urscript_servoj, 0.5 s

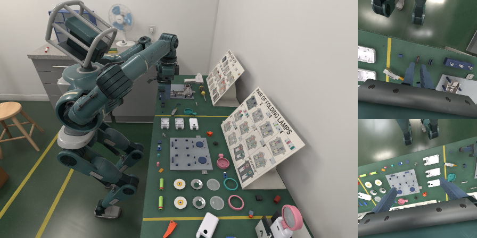R joints 136 26 -104 90 -49 97 -118, 406 -93 284, 0 0 -100, 0 100 0, 110. L joints 116 50 -113 124 103 -79 69, 368 185 68, 0 0 -100, 0 100 0, 16. Torso joints 263. Base. Camera 411 -849 695, 5 79 -61, 100 -3 4
servoj([2.3738, 0.4529, -1.8214, 1.5793, -0.8588, 1.6983, -2.0615]) # right
rq_move(0) # right
servoj([2.0327, 0.8708, -1.9653, 2.1565, 1.8028, -1.3873, 1.2070]) # left
rq_move(217) # left
set_torso([0.263])
set_base([0.000, 0.000, 0.0000])

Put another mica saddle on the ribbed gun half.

servoj([2.0222, 0.8711, -1.9724, 2.1632, 1.7810, -1.3773, 1.2065]) # left
